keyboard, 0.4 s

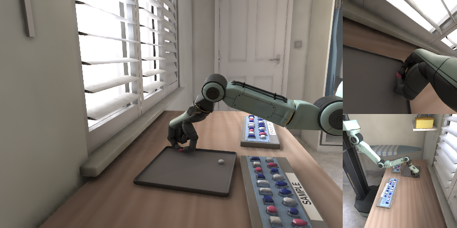R 28 326 839, 0 100 0, -71 0 70, 5, tips 22 36 129, 24 68 131, 8 52 90, -13 49 79. Base. Camera 333, -1 22 97, 100 3 0

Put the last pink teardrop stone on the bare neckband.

> r1 x5 thumb 0 4 -1 index 0 0 -2 middle 0 -1 -4 ring 0 0 -3
